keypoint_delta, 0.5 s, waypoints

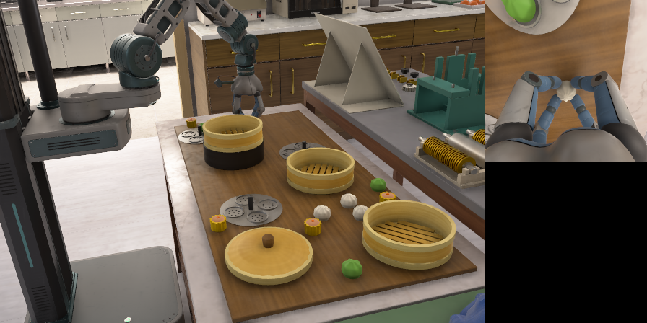R -9 548 1561, 0 100 0, 67 0 74, 32, tips 0 -26 157, 25 0 157, 0 25 157, -26 0 157. Base. Camera 1306, -2 42 91, 100 5 0

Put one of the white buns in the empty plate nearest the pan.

R617459365510500511489500488t500504499i493500497m500493497r507500497 B500500500
